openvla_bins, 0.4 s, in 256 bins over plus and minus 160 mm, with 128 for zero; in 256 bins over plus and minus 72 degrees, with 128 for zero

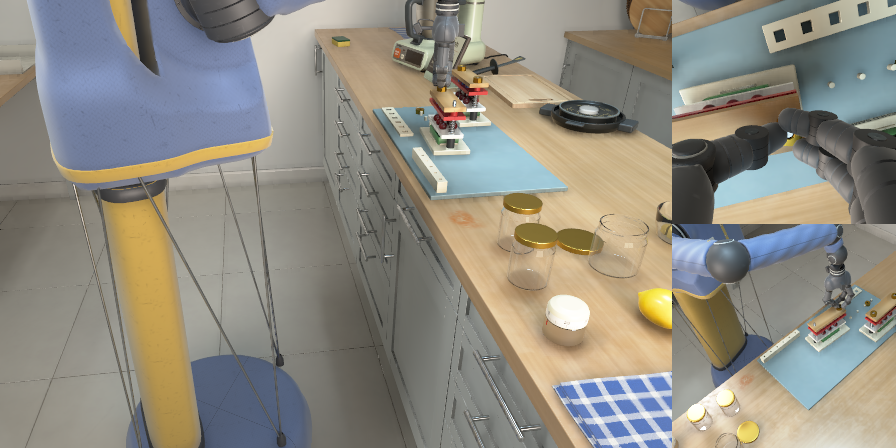R 293 -399 1602, 1 87 49, 20 -49 85, 0, tips 0 -9 172, 15 5 172, -15 19 177. Base. Camera 1518, 0 -87 -48

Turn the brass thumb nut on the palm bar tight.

128 128 128 129 165 149 0 128 130 127 128 127 128 128 127 127 128 128 128
